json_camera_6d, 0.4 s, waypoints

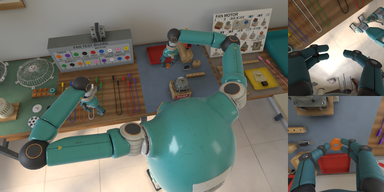R 155 -204 1213, -2 52 85, -98 15 -12, 26, tips 0 -23 145, 12 20 146, -12 19 147. L -251 80 969, 2 53 85, 90 36 -25, 32, tips 0 25 130, 12 -24 131, -12 -24 131. Base. Camera 1068, -1 -52 -85
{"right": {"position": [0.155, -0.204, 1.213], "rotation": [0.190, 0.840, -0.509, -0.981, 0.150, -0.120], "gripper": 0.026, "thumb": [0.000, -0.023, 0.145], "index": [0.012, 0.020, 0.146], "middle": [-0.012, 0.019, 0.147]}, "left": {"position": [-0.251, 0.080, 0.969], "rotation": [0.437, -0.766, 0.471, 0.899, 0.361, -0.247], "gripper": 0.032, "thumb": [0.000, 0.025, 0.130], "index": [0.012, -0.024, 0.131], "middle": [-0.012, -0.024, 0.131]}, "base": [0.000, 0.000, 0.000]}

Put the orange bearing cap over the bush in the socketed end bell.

{"right": {"position": [0.225, -0.148, 1.106], "rotation": [0.386, 0.782, -0.489, -0.922, 0.316, -0.222], "gripper": 0.011, "thumb": [0.000, -0.019, 0.145], "index": [0.012, 0.017, 0.146], "middle": [-0.012, 0.017, 0.146]}, "left": {"position": [-0.250, 0.080, 0.969], "rotation": [0.437, -0.766, 0.471, 0.899, 0.362, -0.246], "gripper": 0.032, "thumb": [0.000, 0.025, 0.129], "index": [0.012, -0.024, 0.131], "middle": [-0.012, -0.024, 0.131]}, "base": [0.000, 0.000, 0.000]}
